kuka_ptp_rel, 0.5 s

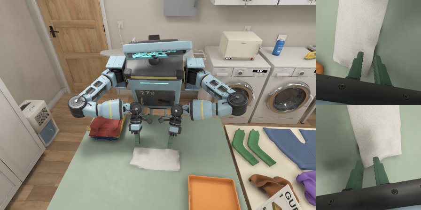R joints 108 31 -101 135 45 -89 16, 410 -83 43, 50 7 -86, 87 0 50, 22. L joints 116 40 -110 138 43 -73 15, 411 104 43, 49 -19 -85, -87 1 -50, 22. Torso joints 414. Base. Camera 1082 93 869, -78 -6 -62, -7 100 -1

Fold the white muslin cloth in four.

R: PTP_REL {A1 3.62, A2 0.71, A3 7.00, A4 -1.74, A5 16.31, A6 -0.21, A7 -4.49}
R: GRIP(24.7)
L: PTP_REL {A1 5.32, A2 1.11, A3 5.27, A4 -1.32, A5 18.23, A6 1.29, A7 -5.77}
L: GRIP(25.0)
